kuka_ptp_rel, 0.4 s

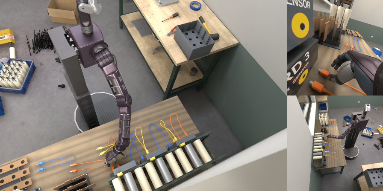R joints 12 31 128 61 -66 -53 100, -134 -621 793, -12 -41 -90, -96 28 0, 21, tips 12 23 104, 20 56 105, 5 56 106, -8 34 55, -18 33 50. Torso joints 760. Base. Camera -185 -903 2232, 30 38 -87, 86 -50 8

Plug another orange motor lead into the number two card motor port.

PTP_REL {A1 -7.34, A2 3.16, A3 -1.61, A4 -15.53, A5 -1.56, A6 1.26, A7 12.11}
